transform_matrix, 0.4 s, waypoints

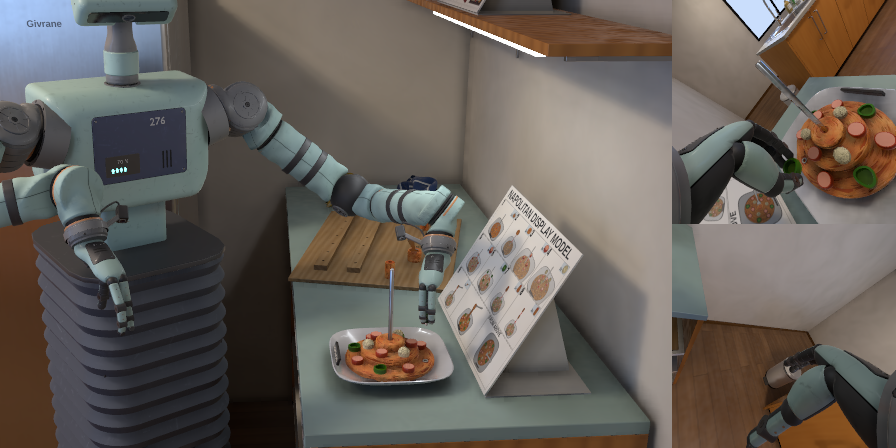R 420 -203 216, 0 0 -100, 100 0 0, 81, tips 13 -10 103, 18 89 104, 3 90 105. L 515 357 100, -1 -1 -100, -70 72 0, 18, tips 12 -23 105, 18 -54 105, 3 -53 105. Base. Camera 1555 -619 752, -76 56 -32, 59 81 0
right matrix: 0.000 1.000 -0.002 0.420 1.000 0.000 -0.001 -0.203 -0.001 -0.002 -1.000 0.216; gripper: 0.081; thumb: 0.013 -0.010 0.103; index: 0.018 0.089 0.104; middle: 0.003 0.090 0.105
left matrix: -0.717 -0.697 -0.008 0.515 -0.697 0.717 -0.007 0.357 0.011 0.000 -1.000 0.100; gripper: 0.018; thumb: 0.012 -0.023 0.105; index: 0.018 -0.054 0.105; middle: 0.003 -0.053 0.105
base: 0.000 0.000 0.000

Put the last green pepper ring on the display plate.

right matrix: 0.000 1.000 -0.001 0.420 1.000 0.000 0.001 -0.203 0.001 -0.001 -1.000 0.216
left matrix: -0.713 -0.701 -0.004 0.545 -0.701 0.713 0.003 0.329 0.001 0.005 -1.000 0.068; gripper: 0.005; thumb: 0.013 -0.029 0.103; index: 0.017 -0.051 0.104; middle: 0.003 -0.050 0.105
base: 0.000 0.000 -0.001
